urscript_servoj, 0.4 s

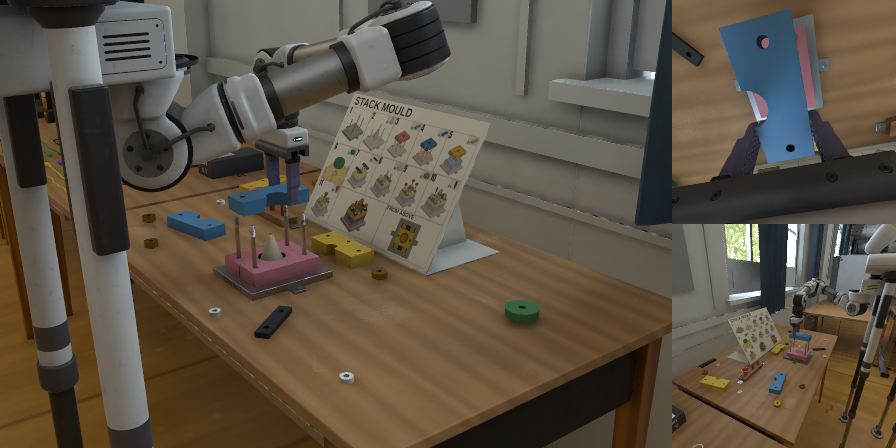R joints 28 109 -92 126 -76 78 95, 560 223 158, 1 0 -100, -1 100 0, 54. Torso joints 657. Base. Camera -112 -931 564, 53 78 -33, 82 -57 -2
servoj([0.4952, 1.8971, -1.6125, 2.1911, -1.3297, 1.3535, 1.6553])
rq_move(129)
set_torso([0.657])
set_base([0.000, 0.000, 0.0000])

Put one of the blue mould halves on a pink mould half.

servoj([0.4822, 1.8927, -1.6205, 2.1871, -1.3358, 1.3476, 1.6608])
rq_move(152)
set_base([0.000, 0.000, 0.0001])
